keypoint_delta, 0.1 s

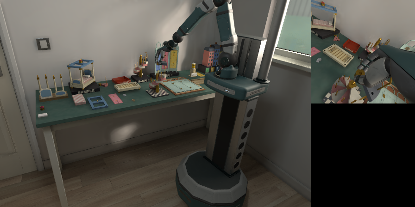R 31 429 1541, -26 95 -15, -54 -1 84, 17, tips 16 28 124, 22 59 126, 4 61 125. Base. Camera 1479, 1 45 89, 100 -3 0

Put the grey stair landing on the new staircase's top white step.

R500505500492500512508500488t502524492i499484494m500493497
